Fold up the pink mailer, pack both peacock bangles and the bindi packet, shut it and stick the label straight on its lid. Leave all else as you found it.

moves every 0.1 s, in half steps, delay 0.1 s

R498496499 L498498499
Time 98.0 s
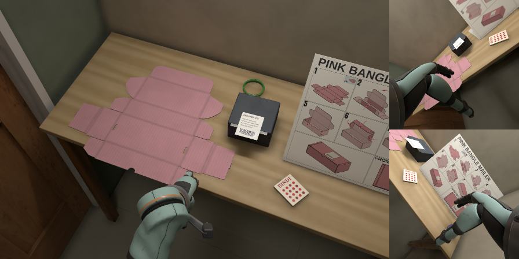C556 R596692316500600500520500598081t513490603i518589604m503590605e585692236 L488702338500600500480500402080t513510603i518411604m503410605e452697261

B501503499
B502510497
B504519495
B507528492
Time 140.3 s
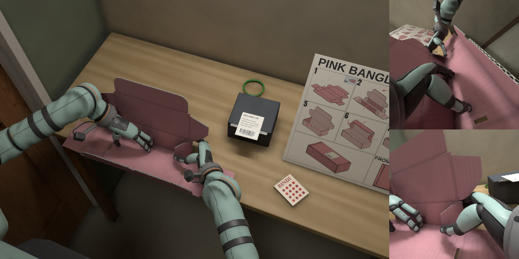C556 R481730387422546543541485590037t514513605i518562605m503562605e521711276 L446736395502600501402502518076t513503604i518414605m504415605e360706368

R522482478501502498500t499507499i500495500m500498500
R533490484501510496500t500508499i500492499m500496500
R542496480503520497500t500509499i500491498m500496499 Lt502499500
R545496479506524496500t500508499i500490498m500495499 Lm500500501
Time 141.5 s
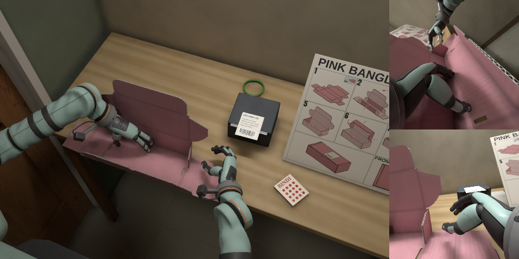C556 R500728381442550564562477575032t513517605i518561605m503561605e511720263 L445736395502600500402501519076t513503603i518414605m503415605e360706369

L500498500500500500500m500499502
hold
Lt500502501i499501500
Lt499504501m500499500
hold
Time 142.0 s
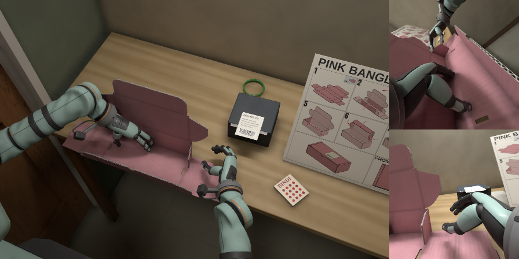C556 R500728381441550564562478575032t513517605i518561605m503561605e511720262 L446736396502600500402502519076t514503604i518414605m504414606e359706369

Lt499502500m500500499
R513502500501506498500 L499508497m500500499
R528506499500512494500 L497516495500502506500t499501500
R512506477496508488500 L496518494
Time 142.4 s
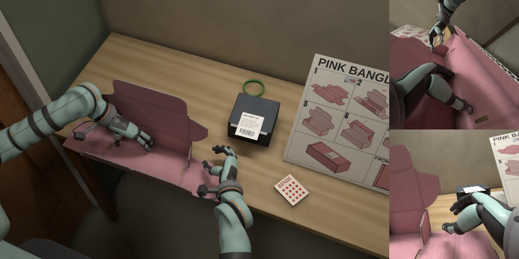C556 R501729381443550565564477574032t513517605i518561605m503562605e510720262 L446736396502600500402502519079t513507604i517415605m504414605e359706368

R481506445489500484500
R463504427487494483500
R458504423484492484500 Lm502501502
R456504424484490484500 Li501500500
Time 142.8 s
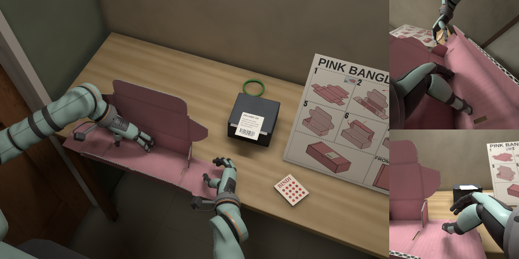C556 R500730371450560562562475574032t513517605i518561605m503562605e506722253 L446736395501600501402501519080t512507604i517415605m502413604e360706369

R456504424484490484500
R456504424484490484500 Lm503502502
R456504424484490484500
R461502453489490494500 Lt501501500m503502503
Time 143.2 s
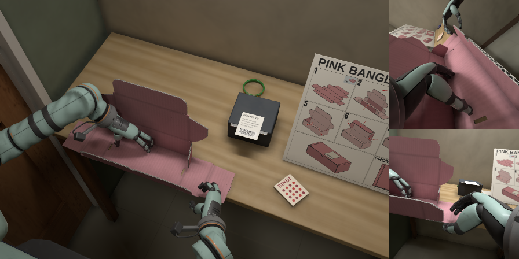C556 R491732353455573552554476581032t513517605i518561605m503562605e503720239 L446736395502600501402502519080t512507604i518415605m502413604e360706368

R469498492494490511500
R472498514496490520500 L497518497
R475498519497490522500
R490498535499494516500 Lm503502502
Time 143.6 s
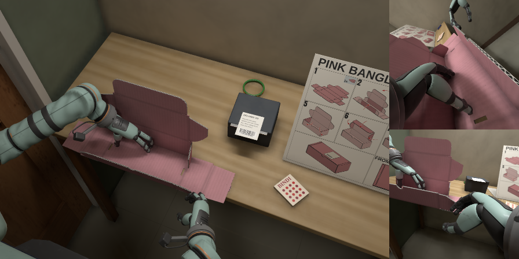C556 R483732348449574544549483585032t513517605i518561605m503562605e504719237 L446736395502600501402502519080t513507604i518415605m503414605e360706368

R509498554499496510500
R507498559501496511500 Lm504503502
R496498556501494517500
R478500545499490523500i500503501
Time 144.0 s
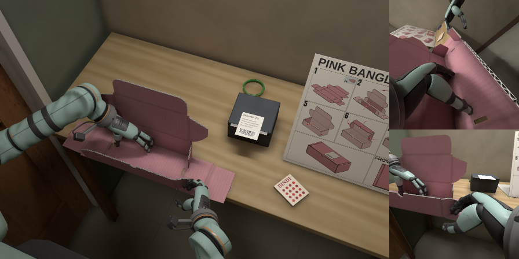C556 R482732358439568541547489588031t513517605i518559605m503561605e509719248 L446736395502600501402502519080t513507604i518415605m503414605e360706368

R463502534500486525500
R447502514500490519500i500504501
R437500492
R454498487
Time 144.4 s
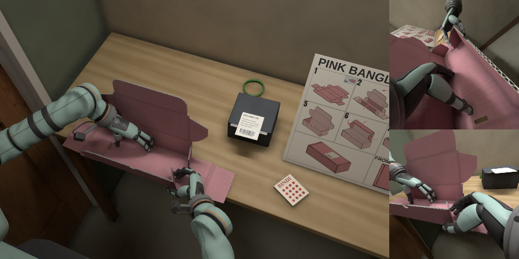C556 R473733365425556535541497591033t513517605i517563606m503562605e508721256 L446736395503600501402502519080t513507604i518415605m504414605e359706368

R480496496
R509488511i500498500
R535478529
R539476523 Lt500501499
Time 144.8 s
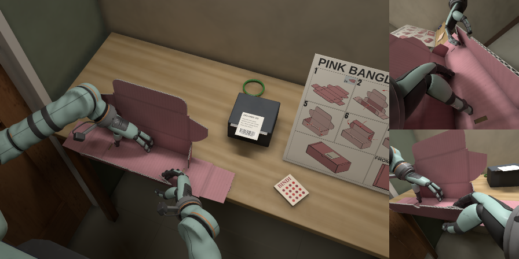C556 R469732365425556535541497591033t513517605i517563606m503562605e507722257 L446736395503600501402502518080t513507604i518415605m503414605e360706368

R532482504
R533488490501504492500
R535494482502510482500t500503499i500500499
R539498479500512475500 Lm503504502
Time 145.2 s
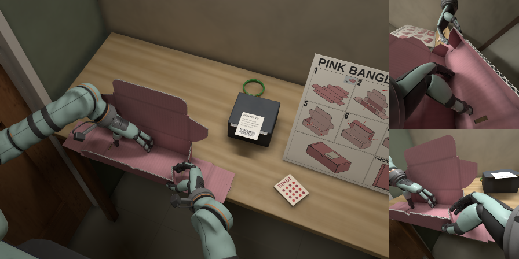C556 R477728367427558536542496591035t513515605i517562606m503562605e513718258 L446736395503600501402502518080t513507604i518415605m504414605e359706368

R539500479501512473500
R533502477500512475500
R524506472501510477500t500499500 Lt500499500
R521508469501508477500 Lt500498500
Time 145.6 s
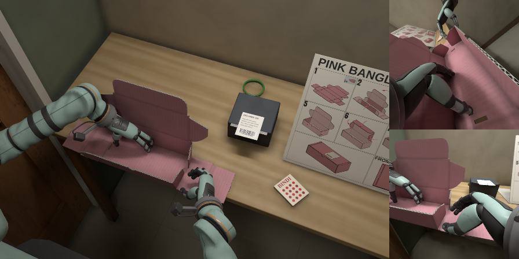C556 R486729362443571543548487587032t513518604i517562605m503562605e512718252 L446736395503600501402503518080t513508603i518415605m504414605e359706368

R519508468501508477500 Lt500497500
R513504479501506485500 Lt500496500
R504502493500502494500 Lt500494501m503505502
R500500500
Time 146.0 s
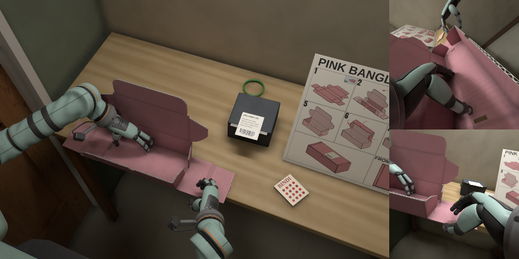C556 R491731356457578546551478583033t513517604i517562605m503562605e509718245 L445736395502600501402502518080t513507603i518415605m503413605e359706368

hold
Lm503506502
Le515512488
Le525526475
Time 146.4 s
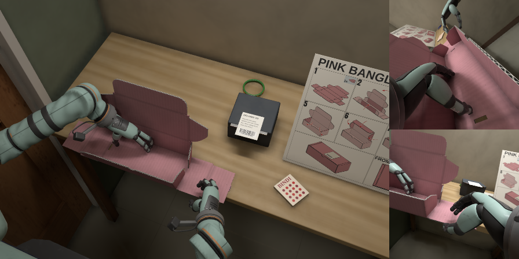C556 R491731356458578546550478584033t513517604i517562605m503562605e508718245 L445736395502600501402502519080t513506603i518415605m504413605e360706368

Lm503506502e532532468
Le528524473
Lm503507502
hold
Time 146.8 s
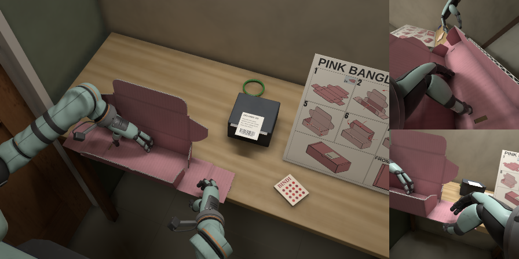C556 R491731356458578546550478584033t513517604i517562605m503562605e508718245 L446736395502600501402502519080t513506603i518415605m503413605e365711363

hold
R506482515492486504500t500493501i500506501m500507500 L489496496494492504500t500489502i500507500m501507500
R513466530485474508500t500488501i500512501m500512500 L480474497491480503500t500484501i500513500m500512500
R516460533482470509500t500484500i500516500m500516500 L478466503489474501500t500486500i500513500m499511499
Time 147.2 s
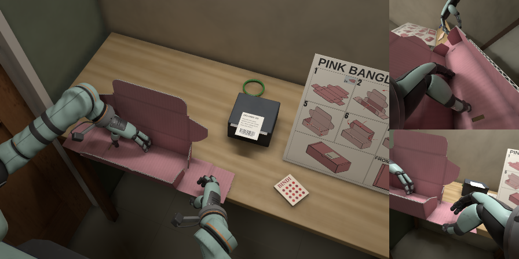C556 R492728359451579537542484589044t513511605i517568606m503568605e518713251 L443734395502600497401502511063t513497605i518422605m504421605e362711363

R511458529483470507500t500488500m500512500e578430568 L472472501488470498500t500490500i500512500m499512500
R505458529485468501500e559438570 L469478498489468496500t500491500i500512500m500512500
R496464530487468496500 L471480499489470496500t500497500i500505500m500511500
R486472529489470488500 L472484501489470496500t500498500i500505500m500505500
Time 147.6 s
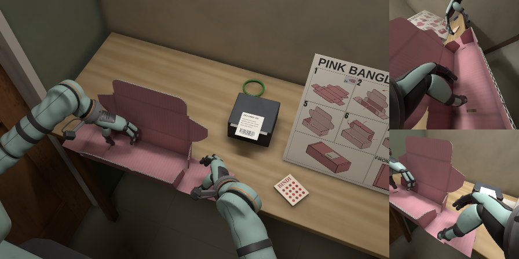C556 R494721365444581518523495597067t513500605i517579605m503579605e530702262 L439729395505599490401504490039t513486605i518435605m503433605e357712362

R477480526494470481500 L473484504487468494500t500497500m500503500e480510485
R471484522499472478500 L472484503487468494500t501490498i499507499m500503499e480512483
R468488521499474477500 L472486503487470494500t500499500i500501500m500501500
R466490518500474475500 L472490503488470492500t500495500i500503500m500502500
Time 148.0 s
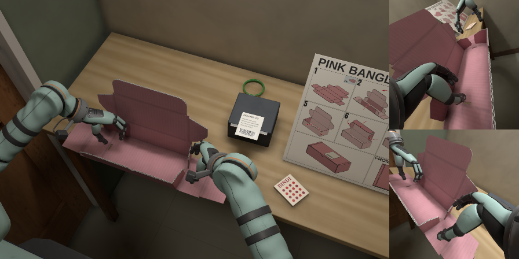C556 R489718370454589503500497600068t513499605i518579605m503580605e534695276 L433726396513598483406506465028t513481604i518440605m504438605e351714359

R466490518502472475500 L471492505487470489500t499503501i500498501m500500501
R466492518502474475500 L472494508488472485500t500502500
R464494520502474475500 L472496508488474485500i500498500
R462498519503472478500 L472498509487474483500
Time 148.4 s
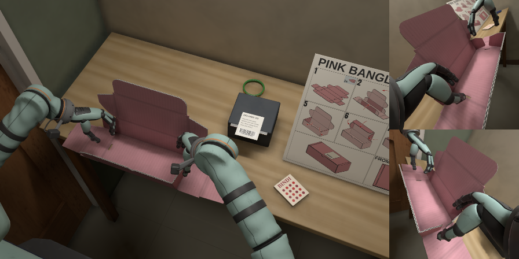C556 R482717375473596496479498598068t513499605i518579605m503580605e533692288 L427725398527594478417510445031t513482605i518439606m504439606e345717354

R462502519504472480500 L473500512487474481500
R463508517506470481500 L473504510487474481500e495522458
R461512516508470482500 L473504510488476479500
R460520518510470482500 L475502511490476480500
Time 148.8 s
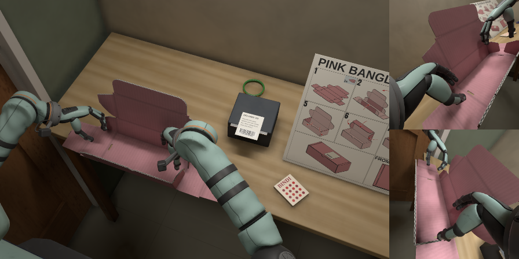C556 R474719379489599495457500590068t513499605i518579605m503580605e529691299 L422725400545586476432515428032t513483604i518438605m504439606e342721346

R461534516510472484500 L475504511490476480500
R473562510506480489500 L475504511488476479500
R486580504504490495500 L476504509488474479500
R494560500503496499500e476538490 L476504509487474481500
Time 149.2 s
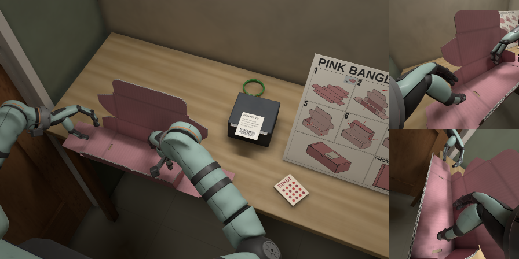C556 R467730383500600499442500581068t513499605i518579605m503580605e522695304 L417726403562575478450517415032t513483604i518438605m504439606e341725337

R499528497 L479504512489476482500
R501516498 L494508530493478483500
R501516498 L513514551495480484500e547508503
R501516498 L521516562497480484500e556506515
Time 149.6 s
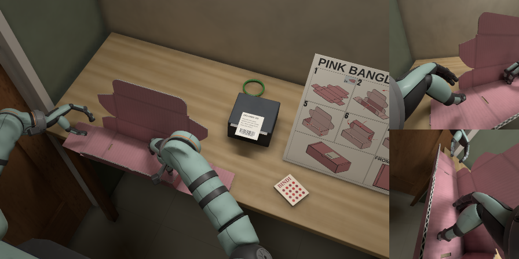C556 R467736383500600501441499580068t513499605i518579605m503579605e519700302 L414727409575564486468517407032t513483604i518438605m504439606e343727331

L525516565497480484500e549502518
R503516497 L525518563497478484500e529496527
Ri500501500 L521514558496480486500e521494526
L512506534498488493500e518496516
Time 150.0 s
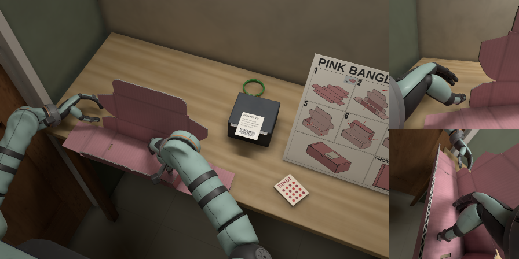C556 R467736383500600501441499580069t513498605i518579605m503579604e519700303 L419731423584553496485516403032t513483604i518438605m504439606e352727335

Rt500502500m500502502 L507500511e509500505
L504498501502498501500
hold
Rt500502500
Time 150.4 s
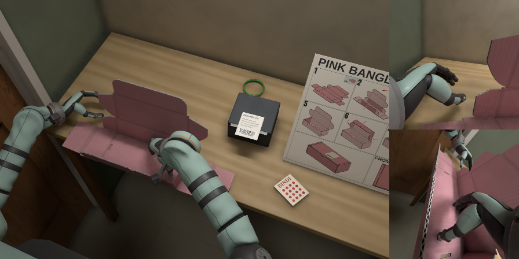C556 R467736383500600501441499580069t513498604i518580605m503579605e519700302 L420732426586552499489517402032t513483604i518438605m504439606e355727337

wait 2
Rt500503500m500502502 L501498503
L501498504
hold
Rt500503501m500502502
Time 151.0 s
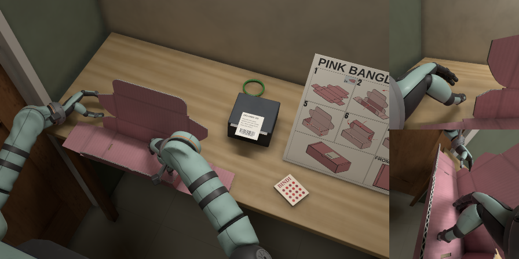C556 R467736383500600502441498580069t513498604i518580605m504579605e519700302 L421732427586552499489517402032t513483604i518438605m504439606e355727337

hold
hold
L530498487496512494500
Rm500503501 L552500471492524491500
L528500455495518496500
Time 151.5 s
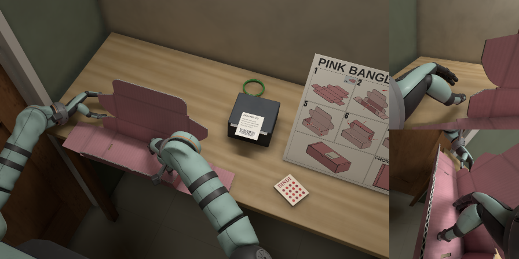C556 R467736383500600502441498580069t513499604i518580605m504579605e519700302 L425732424587549492483515403032t513483604i518438605m504439606e355727338

L497500440498508499500
L497500440499508497500
Rt500504500 L515500448497514497500
L537504460496518499500
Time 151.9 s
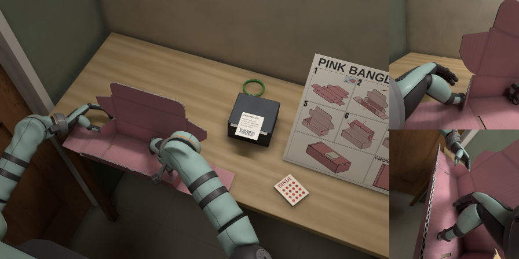C556 R467736383500600501441499581069t513499604i518580605m504579605e519700302 L427732412586548484475514404030t513481604i518438605m504439606e352728332

L553508474498520499500t500503501e503492522
Rt500504501m500503502 L561506493e516490533
L560502510498504499500e535492529
L539500511
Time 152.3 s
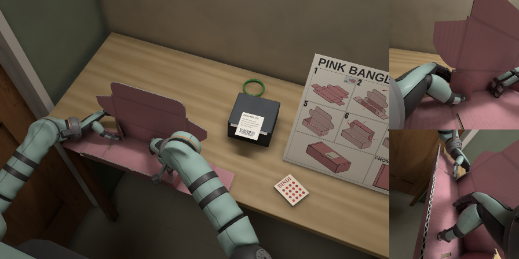C556 R467736383500600502441498580068t513499604i518580605m504579605e519700302 L440734408584547474464512407033t512484605i518438605m504439606e356727337

L510496501t501500500
L480482483t501499500
L461468472
L463474483t501498500
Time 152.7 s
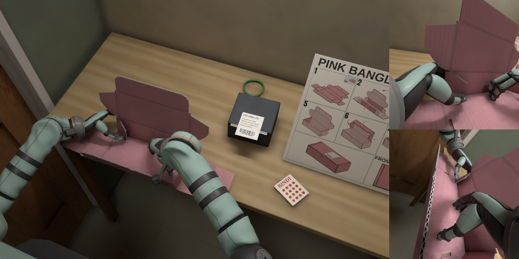C556 R467736383500600502441498580068t513499605i518580605m504579605e519700302 L439731406584547474465512407033t513485605i518438605m504439606e355727336

Rm499504501 L465484503502498501500
L442492521504484501500t500499500
L419498534504470501500i500502500e475506468
L423504548507468504500e489506475
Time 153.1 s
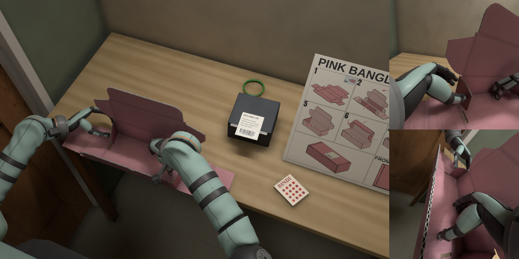C556 R467736383500600502441499580068t513499605i518580605m503580605e519700302 L425728409586548485476514404032t513483605i518438605m504439606e347728331

L440510547508472509500
Rt500503500 L458510499506484515500
L470506444504498520500
L475504418504504520500
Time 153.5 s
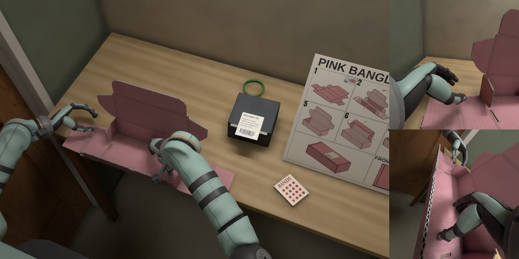C556 R467736383500600502441498580069t513499604i518580605m503579605e519700302 L414731409582557498486516402032t513483605i518439605m504439606e343729323

L476502416504506520500e471502435
L476504416501508522500e473498436
L476504414501508522500
L476502414501508522500
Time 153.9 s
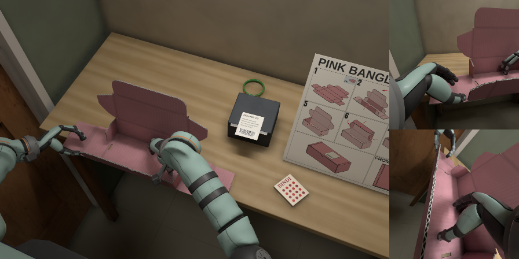C556 R467736383500600502441498580068t513499604i518580605m503580605e519700302 L408732390571570497479516404032t513483605i518439605m504439606e337729308

Rm500504501 L482504420499508516500
L515502448489510501500
L546500482482512485500
Rt500503501m500503501 L549502523486510485500e525512546
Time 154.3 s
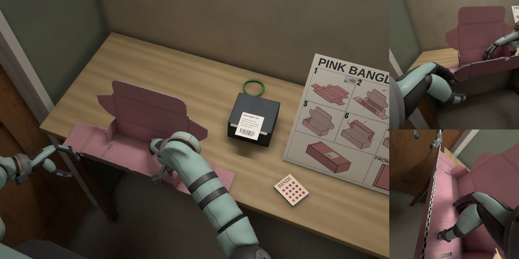C556 R467736383500600502441499580068t512499604i518580605m503580605e519700302 L409732378568572490474511404032t513483605i518439605m504439606e334727301

L538500549492506491500
Rm500503501 L537498546492504493500
L542500533489506488500i500498500
L549502512486508485500
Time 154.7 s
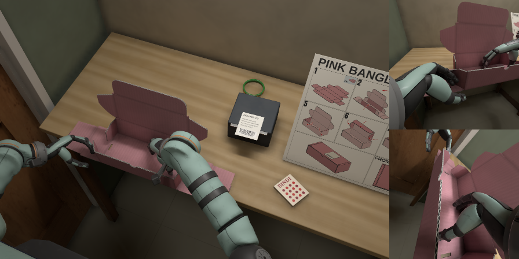C556 R467736383500600501441499581068t513499605i518580605m503580605e519700302 L418733386574565480470506405030t513483605i517442605m503439606e339729313

L554504491486508485500i500495501
L549502468493504489500i501496500
Rt500504500 L537498451e504504474
L520498465e492500487
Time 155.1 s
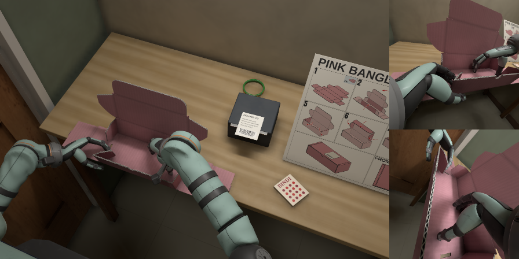C556 R467736383500600501441499581068t513499605i518580605m504579605e519700302 L429733382578556473466502406033t513483605i518437605m503439606e344730316

L506496494i500501500m500500499
L497486527
L493476546i499502500
L485478539
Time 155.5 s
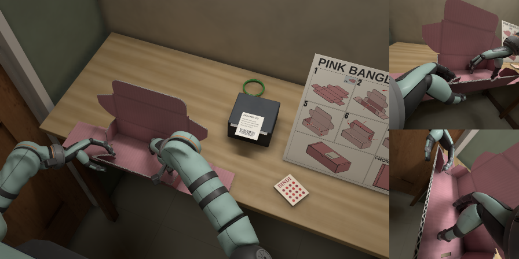C556 R467736383500600501441499580068t513499604i518580605m504580605e519700303 L430731383578556473466502406033t513483605i518437605m503438605e343730317

L478486522i500501500
Rm500503502 L468492514506496508500t500498499
L459496514512492515500t500497499
L458498513514492515500
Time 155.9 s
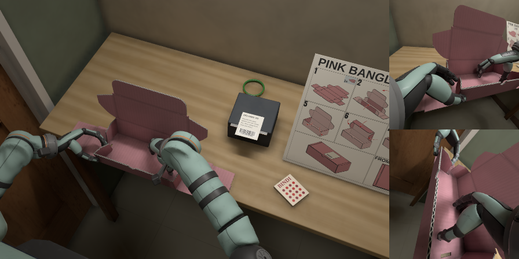C556 R467736383500600502441499580068t513499604i518580605m504580605e519700302 L423729388576561478468504405033t513484605i518438605m503438605e338728322

L454500512515492518500e482496484
L442506502518490521500
L436512489520488523500t500500501
Rm499503501 L459508490514492515500
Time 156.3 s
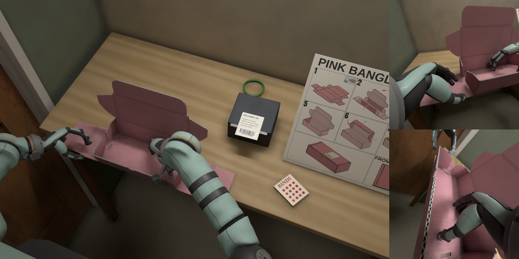C556 R467736383500600502441498580068t513499604i518580605m504580605e519700302 L412730389568573490474512404032t513483604i518438605m503438605e335727318

L488502498
Rt500503501
Lt500500499
hold
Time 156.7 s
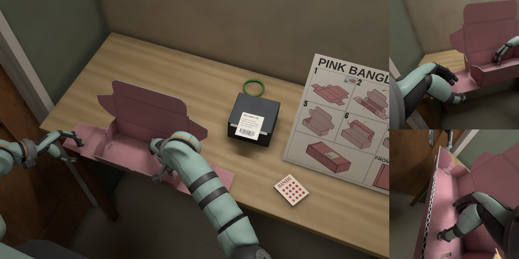C556 R467736383500600501441499580068t513499605i518580605m503580605e519700302 L408731389565576495475515404032t513483605i518438605m503438605e332727314

hold
L492498504506488506500t500506500i500495500m500495500
L485500508513474513500t500511500i500489500m500489500
L485500508514470515500t500516500i500485500m500485500
Rm500504501 L485500508514470515500t500518500i500485500m500483500e525508468
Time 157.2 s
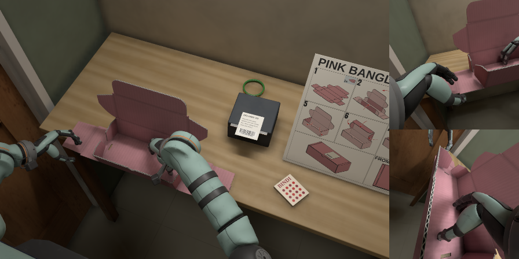C556 R467736383500600501441499580068t513499605i518580605m503579605e519700302 L406731390561579504484518403041t513487604i518434605m503433605e336728309

L485500508516468516500t500516499i500486500m500483500e507502479
L484500509516468514500t500512498i500490499m500487500e506502483
L486500510515470513500t500507499i500493499m500493500e508502488
L487500508515470513500i500496499e507500492
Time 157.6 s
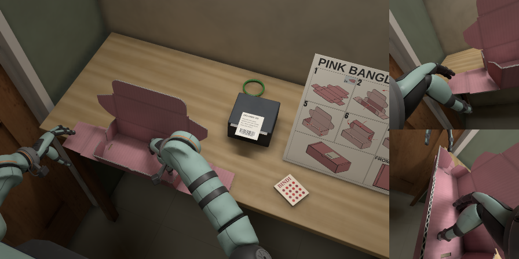C556 R467736383500600501441499580068t513499605i518580605m503580605e519700303 L402732393546584530506530405080t512508603i518414605m503412605e340729304

L484502509515470511500e504500493
L484506509516470510500e504502495
L484512511518468504500e504502493
L484516511520470498500e503500491
